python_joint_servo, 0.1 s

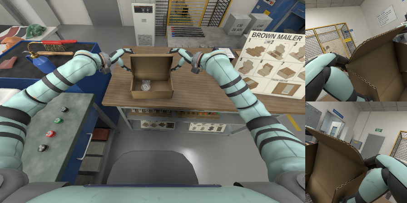R joints 43 42 -21 105 79 -50 32, 568 -87 1030, 20 64 -74, 78 35 52, 59, tips 12 4 105, 18 75 105, 4 74 105. L joints 50 57 -37 106 79 -33 35, 566 100 1029, 20 -64 -74, -78 36 -52, 59, tips 12 -3 104, 17 -75 105, 3 -75 105. Torso joints 243. Base. Head 0 50. Camera 134 0 1354, 53 0 -85, 0 -100 0
right.servo_j([0.752, 0.727, -0.369, 1.836, 1.372, -0.878, 0.552])
right.gripper.move(0.059)
right.move_thumb(0.012, 0.004, 0.105)
right.move_index(0.018, 0.075, 0.105)
right.move_middle(0.004, 0.074, 0.105)
left.servo_j([0.876, 0.992, -0.650, 1.852, 1.381, -0.568, 0.612])
left.gripper.move(0.059)
left.move_thumb(0.012, -0.003, 0.104)
left.move_index(0.017, -0.075, 0.105)
left.move_middle(0.003, -0.075, 0.105)
torso.move(0.243)
base.move(0.000, 0.000, 0.000)
head.move(0.000, 0.879)

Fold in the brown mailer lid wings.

right.servo_j([0.756, 0.722, -0.372, 1.837, 1.359, -0.883, 0.568])
right.gripper.move(0.058)
right.move_index(0.018, 0.074, 0.105)
left.servo_j([0.879, 0.986, -0.649, 1.852, 1.365, -0.578, 0.643])
left.gripper.move(0.058)
left.move_thumb(0.013, -0.004, 0.105)
left.move_index(0.018, -0.074, 0.105)
left.move_middle(0.003, -0.074, 0.105)
head.move(-0.001, 0.879)
